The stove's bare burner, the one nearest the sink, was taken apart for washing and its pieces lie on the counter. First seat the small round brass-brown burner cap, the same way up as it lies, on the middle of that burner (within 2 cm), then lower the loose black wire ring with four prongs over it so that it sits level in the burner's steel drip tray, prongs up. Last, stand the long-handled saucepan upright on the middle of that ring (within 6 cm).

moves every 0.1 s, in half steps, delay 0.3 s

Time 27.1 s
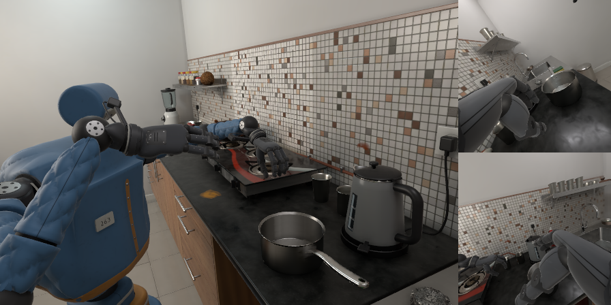C516 R474543418535556575594479472096t517487622i529606624m506607625r482607621e405577341 L529589488510593465449535579043t516483624i526423625m506423625r485423621e465570583

L502522403501526490500
L502532415501516492500
L499534437500508498500
L499526464
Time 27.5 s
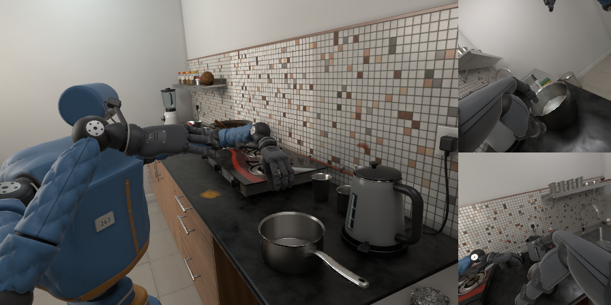C516 R475543418535556575594479472096t517487622i529606624m506607625r482607621e405577341 L530592462507592462477539589043t516483624i526423625m506423625r485423621e479574565

L498512484
L497502496
L498498500500500498500
hold
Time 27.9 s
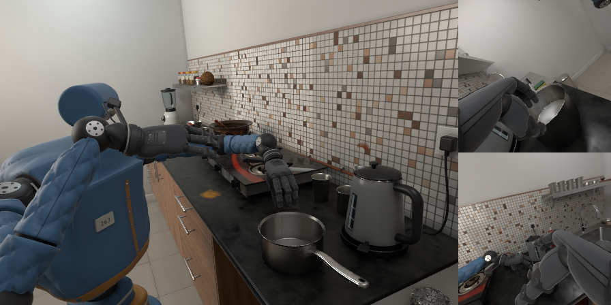C516 R474543418535556576594479472096t517487622i529606624m506607625r482607621e405577341 L530598450507592462483539591043t516483624i526423625m506423625r485423621e484577554

L498498502
L498510502
L498526500
L498542502
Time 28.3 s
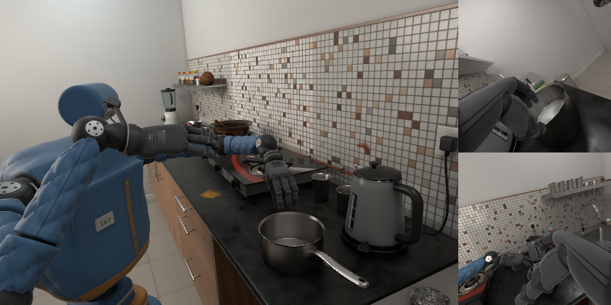C516 R474543418535556576594479472096t517487622i529606624m506607625r482607621e405577341 L530599449507592462483539591043t516483624i526423625m506423625r485423621e484578553

L498552502
L498552502
L496544501
L496530501e497510496
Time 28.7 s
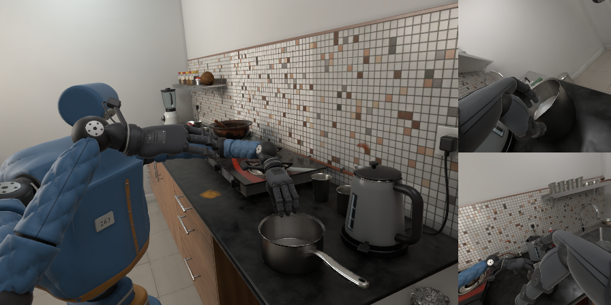C516 R474543418535556576594479472096t517487622i529606624m506607625r482607621e405577341 L530607450507592462483539591043t516483624i526423625m506423625r485423621e484581554

L498520500
L498508500
hold
hold
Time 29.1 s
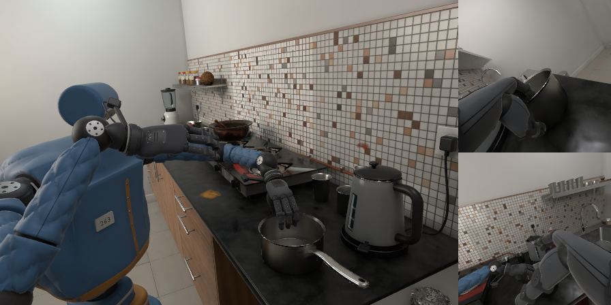C516 R474543418535556576594479472096t517487622i529606624m506607625r482607621e405577341 L530616450507592462483539591043t516483624i526423625m506423625r485423621e482585554

Lt500495500i500503500m500503500r500503500
Lt500493500i500505500m500505500r500505500
Li500505500m500505500r500505500
Lt500495500i500505500m500505500r500505500
Lt500495500i500505500m500505500r500505500
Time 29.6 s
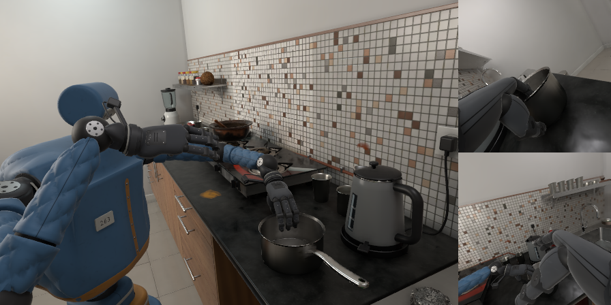C516 R474543418535556576594479472096t517487622i529606624m506607625r482607621e405577341 L530617450507592462483539591041t517482624i526424625m506424625r485423621e482586554

Li500505500m500505500r500505500
Lt500496500i500505500m500505500r500505500
Lt500495500i500505500m500505500r500505500
Lt500495500i499505500m500505500r500505500
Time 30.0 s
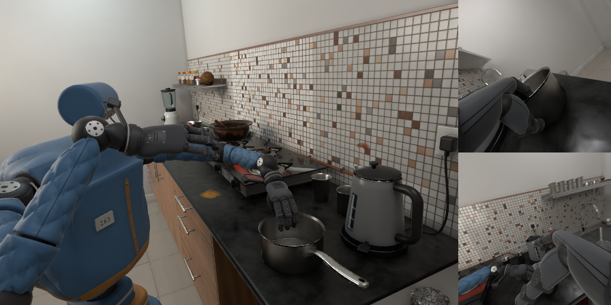C516 R474543418535556576594479472096t517487622i529606624m506607625r482607621e405577341 L530617450507592462483539591027t517474624i526431625m506431625r485430621e482585554

Lt500495500i499505500m500505500r500505500
Lt500495500i499506500m500505500r500505500
Lt500495500i499506500m500505500r500501500
Lt500494500i499506500m500505500
